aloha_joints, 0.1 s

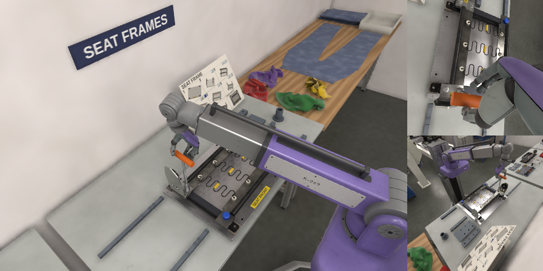R joints -13 102 175 -8 -108 131, 687 128 272, 23 40 -89, -44 -77 -46, 36, tips 15 22 122, 21 73 123, 4 72 123, -13 73 119, -28 75 108. Torso joints 716. Base. Camera 166 605 999, 47 -56 -68, -79 -61 -4
[-0.220, 1.780, 0.175, -0.131, -1.885, 2.279, 0.38, 0.015, 0.022, 0.122, 0.021, 0.073, 0.123, 0.004, 0.072, 0.123, -0.013, 0.073, 0.119, -0.028, 0.075, 0.108, 0.716, 0.000, 0.000, 0.000]

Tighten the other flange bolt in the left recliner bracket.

[-0.214, 1.782, 0.176, -0.068, -1.935, 2.758, 0.38, 0.015, 0.022, 0.122, 0.021, 0.073, 0.123, 0.004, 0.072, 0.123, -0.013, 0.073, 0.119, -0.028, 0.075, 0.107, 0.716, 0.000, 0.000, 0.000]
